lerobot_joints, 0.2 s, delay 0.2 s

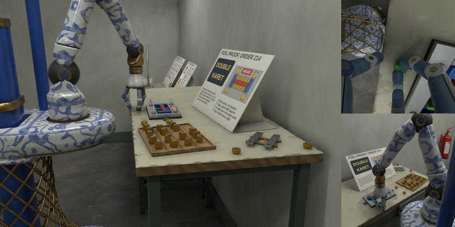R joints -11 15 25 133 -11 34 61, 328 181 23, -1 0 -100, 96 -29 -1, 22, tips 0 -34 147, 11 5 146, -10 6 146. Torso joints 506. Base. Camera 291 -1189 359, 13 96 -26, 99 -14 -2
{"j1.pos": -11.4, "j2.pos": 15.2, "j3.pos": 24.6, "j4.pos": 132.7, "j5.pos": -10.9, "j6.pos": 34.1, "j7.pos": 61.0, "grip.pos": 16, "thumb_x.pos": 0.0, "thumb_y.pos": -33.9, "thumb_z.pos": 146.8, "index_x.pos": 11.1, "index_y.pos": 4.9, "index_z.pos": 146.3, "middle_x.pos": -10.2, "middle_y.pos": 5.5, "middle_z.pos": 146.3, "t1.pos": 506.4, "forward.pos": 0.0, "left.pos": 0.0, "turn_left.pos": 0.0}

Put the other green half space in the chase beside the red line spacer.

{"j1.pos": -10.4, "j2.pos": 12.9, "j3.pos": 25.6, "j4.pos": 132.1, "j5.pos": -9.0, "j6.pos": 36.8, "j7.pos": 58.8, "grip.pos": 5, "thumb_x.pos": 0.0, "thumb_y.pos": -34.7, "thumb_z.pos": 146.6, "index_x.pos": 5.7, "index_y.pos": 4.0, "index_z.pos": 143.9, "middle_x.pos": -4.5, "middle_y.pos": 6.0, "middle_z.pos": 144.0, "t1.pos": 506.5, "forward.pos": -0.1, "left.pos": 0.1, "turn_left.pos": 0.0}
